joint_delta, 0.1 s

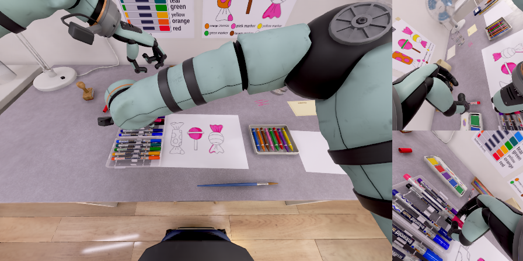R joints 133 19 -98 88 95 -84 131, 556 141 37, 0 5 -100, 100 0 0, 2, tips 15 28 90, 16 47 91, 6 38 52. L joints 116 69 -69 93 131 -76 13, 620 123 181, 0 -1 -100, -50 86 -1, 11, tips 14 -23 90, 14 -56 92, 6 -37 62. Torso joints 65. Base. Head 0 33. Camera 287 3 390, 55 0 -83, 0 -100 0

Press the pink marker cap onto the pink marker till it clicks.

R472513500521444536503498t501507497i501494497m500500500 L500501500501500500500501t500500500i500500500m500500500 B500500500
